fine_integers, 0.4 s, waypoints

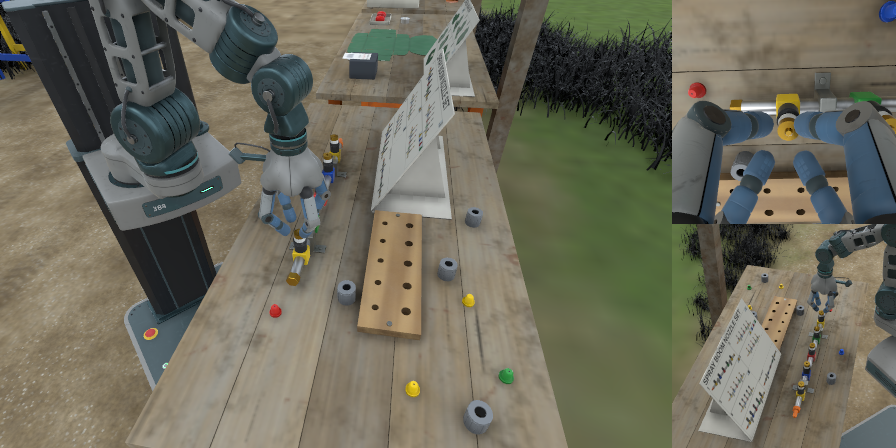R 457 167 122, 0 0 -100, 7 100 0, 33, tips 0 -26 157, 26 0 158, 0 26 157, -26 0 158. Base. Camera 943 -108 588, -61 46 -65, 61 79 -2
45663,16661,12199,-1158,-31391,0,3289,0,-2598,15723,2557,0,15750,0,2591,15710,-2573,0,15756,0,0,0

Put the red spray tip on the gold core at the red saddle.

49149,11236,11147,-4913,-31027,-15,3286,0,-2578,15715,2515,0,15755,0,2577,15713,-2594,0,15763,1,1,-1
